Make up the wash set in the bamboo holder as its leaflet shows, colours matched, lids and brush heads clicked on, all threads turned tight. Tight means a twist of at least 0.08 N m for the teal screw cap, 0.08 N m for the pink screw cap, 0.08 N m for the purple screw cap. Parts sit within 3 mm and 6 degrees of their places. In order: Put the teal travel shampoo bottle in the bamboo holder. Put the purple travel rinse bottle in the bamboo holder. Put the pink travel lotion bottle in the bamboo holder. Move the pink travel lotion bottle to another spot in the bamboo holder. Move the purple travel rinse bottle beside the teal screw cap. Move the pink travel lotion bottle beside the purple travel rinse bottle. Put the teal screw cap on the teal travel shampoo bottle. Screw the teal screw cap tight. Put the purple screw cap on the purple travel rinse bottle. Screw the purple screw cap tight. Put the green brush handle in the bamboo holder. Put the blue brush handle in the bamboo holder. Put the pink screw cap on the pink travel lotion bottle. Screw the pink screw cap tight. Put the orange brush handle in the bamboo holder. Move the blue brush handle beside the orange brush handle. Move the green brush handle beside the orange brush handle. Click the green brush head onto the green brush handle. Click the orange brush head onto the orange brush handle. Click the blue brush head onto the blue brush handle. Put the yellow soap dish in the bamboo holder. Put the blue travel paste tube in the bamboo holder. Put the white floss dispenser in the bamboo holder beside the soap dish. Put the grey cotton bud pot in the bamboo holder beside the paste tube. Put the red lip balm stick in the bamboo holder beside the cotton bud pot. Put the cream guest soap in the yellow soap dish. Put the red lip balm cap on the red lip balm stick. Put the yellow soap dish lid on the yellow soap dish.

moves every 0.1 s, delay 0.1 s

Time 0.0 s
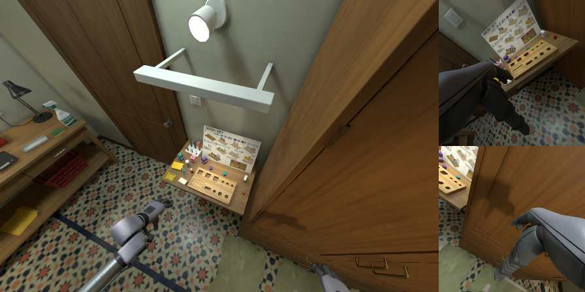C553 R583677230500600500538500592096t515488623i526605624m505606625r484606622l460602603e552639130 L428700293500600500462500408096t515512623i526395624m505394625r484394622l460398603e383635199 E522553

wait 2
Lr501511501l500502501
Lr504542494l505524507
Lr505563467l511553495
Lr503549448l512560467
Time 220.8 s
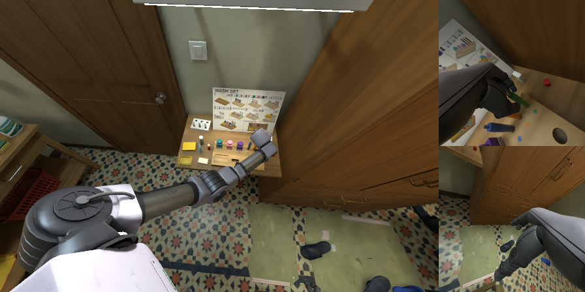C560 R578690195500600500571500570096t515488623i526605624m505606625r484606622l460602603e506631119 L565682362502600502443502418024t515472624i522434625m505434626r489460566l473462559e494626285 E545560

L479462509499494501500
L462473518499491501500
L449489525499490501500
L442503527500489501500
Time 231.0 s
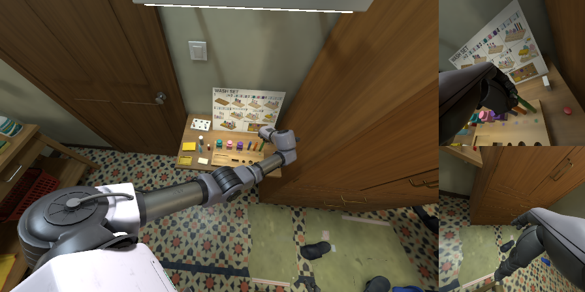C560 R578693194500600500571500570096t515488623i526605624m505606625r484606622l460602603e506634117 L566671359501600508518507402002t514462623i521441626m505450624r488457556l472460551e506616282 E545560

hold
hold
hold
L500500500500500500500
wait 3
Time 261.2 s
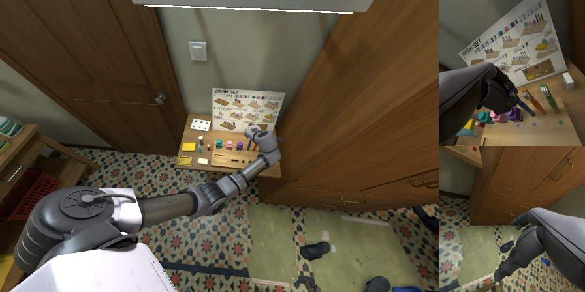C560 R578693194500600500571500570096t515488623i526605624m505606625r484606622l460602603e506634117 L549671362503599513519512403000t514461623i522440626m505453622r488457556l472460551e493633274 E545560

L495513495
L496513496
hold
hold
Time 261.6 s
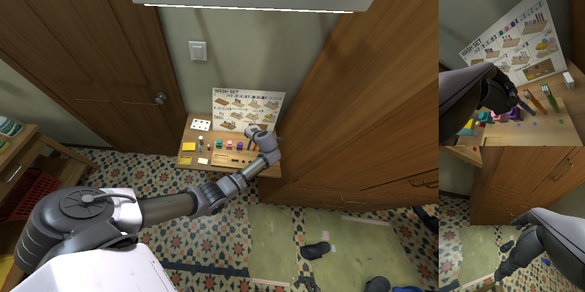C560 R578693194500600500571500570096t515488623i526605624m505606625r484606622l460602603e506634117 L549671362503599513519512403000t514461623i522440626m505453622r488457556l472460551e493633274 E545560

hold
L496510496
L496507496
L497507497
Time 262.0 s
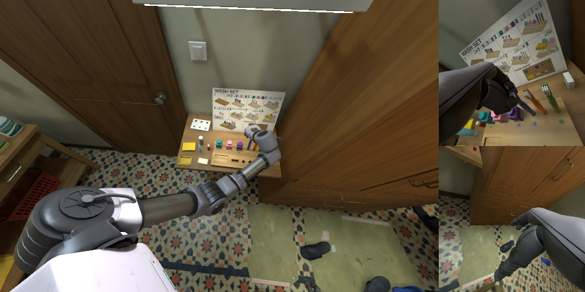C560 R578693194500600500571500570096t515488623i526605624m505606625r484606622l460602603e506634117 L549670362503599513519512403000t514461623i522440626m505453622r488457556l472460551e493633274 E545560

hold
hold
hold
L497507497
L496506496
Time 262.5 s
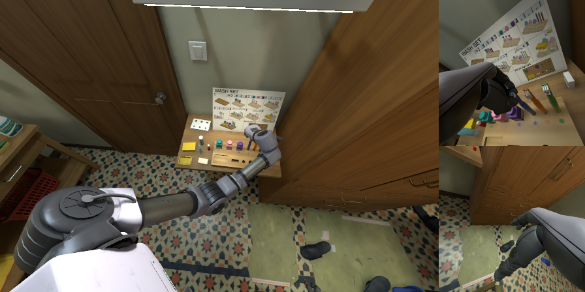C560 R578693194500600500571500570096t515488623i526605624m505606625r484606622l460602603e506634117 L548670361502599512519512403000t514461623i522440626m505453622r488457556l472460551e493632274 E545560

L495506495t505473487i498521492m500509495
L496507496
L497509497
L498511497
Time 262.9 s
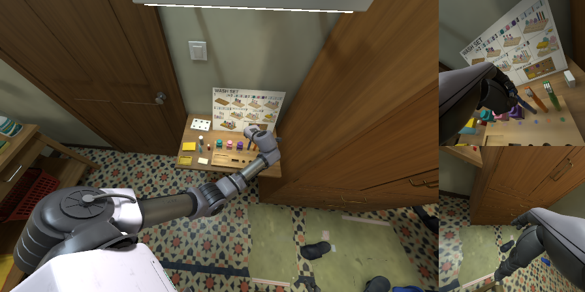C560 R578693194500600500571500570096t515488623i526605624m505606625r484606622l460602603e506634117 L548670361503599512519512403000t514461623i522440626m505453623r488457556l472460551e493633274 E545560

L498512496t505474488
L497513496
L497513496
hold
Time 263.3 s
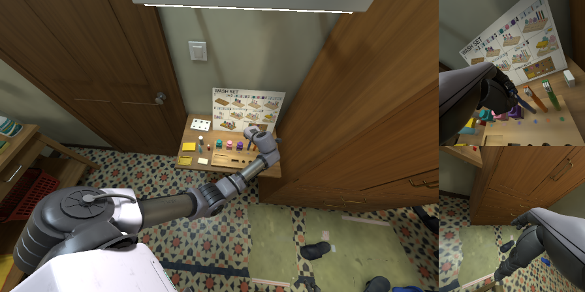C560 R578693194500600500571500570096t515488623i526605624m505606625r484606622l460602603e506634117 L547671361503599513519512403000t514461623i522440626m505453623r488457556l472460551e492634273 E545560

L498506497
L498504497
L498503498
hold
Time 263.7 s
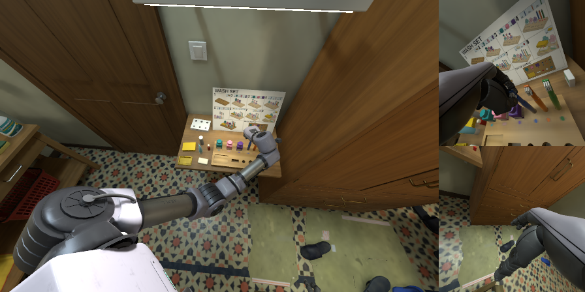C560 R578693194500600500571500570096t515488623i526605624m505606625r484606622l460602603e506634117 L547671360502599512519511403000t514461623i522440626m505453623r488457556l472460551e493634273 E545560

hold
L500500499500500500500
hold
hold
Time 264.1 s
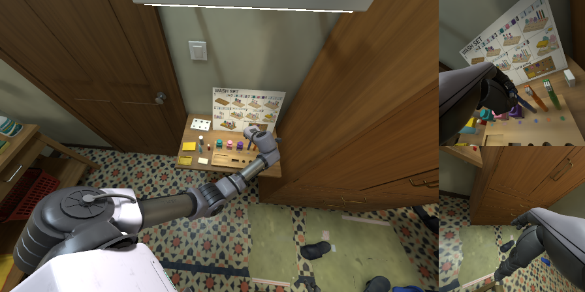C560 R578693193500600500571500570096t515488623i526605624m505606625r484606622l460602603e506634117 L547671360503599512519511403000t514461623i522440626m505453623r488457556l472460551e493634273 E545560

hold
L499503500t504477490i498519493m500508495
L499504499499500501500t502489496i499509497m500504498
Lt500501500i500499500m500499500
hold
L499504499m500499500
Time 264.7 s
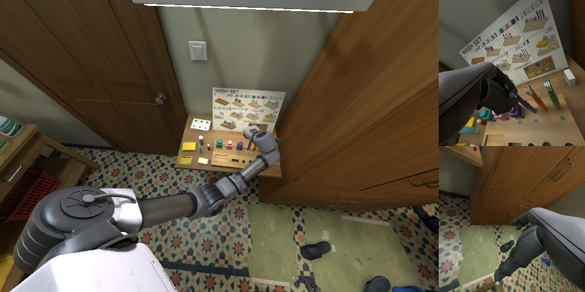C560 R578693194500600500571500570096t515488623i526605624m505606625r484606622l460602603e506634117 L547671360502599512519511403002t514462623i522439627m505452623r488457556l472460551e493633273 E545560

Lt500501500i500500499m500499500
Lt500502500i500499500m500498500
Lt500506500i500495499m500493500r500501502l500501501
Lt501510500i501494499m500485501r500501505l500501504
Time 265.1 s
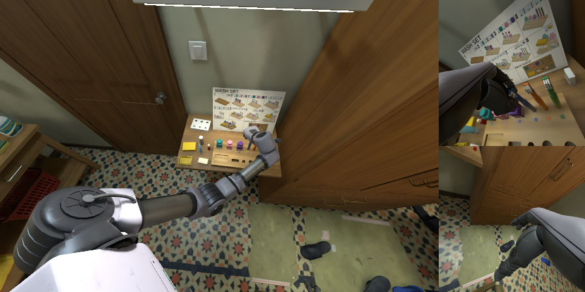C560 R578690195500600500571500570096t515488623i526605624m505606625r484606622l460602603e506631119 L546670362502599511520511403005t514464623i522437626m505451623r488457556l472460551e492631275 E545560

Lt501508501i500497499m500486502r500503506l500501504
Lt501504501i500500499r500502506l500501505
Li500502500m500496501r500501505l500501504
Ll500501504
